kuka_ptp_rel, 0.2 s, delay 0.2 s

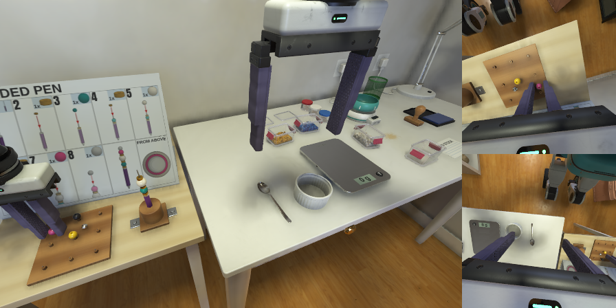R joints 144 44 -114 103 -51 98 -127, 384 -215 1022, 0 0 -100, 0 100 0, 128. L joints 111 39 -123 85 109 -73 32, 528 260 782, 0 0 -100, 11 99 0, 24. Torso joints 215. Base. Camera 152 -28 1197, 75 -25 -61, -32 -95 0

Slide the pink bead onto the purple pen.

L: GRIP(16.1)
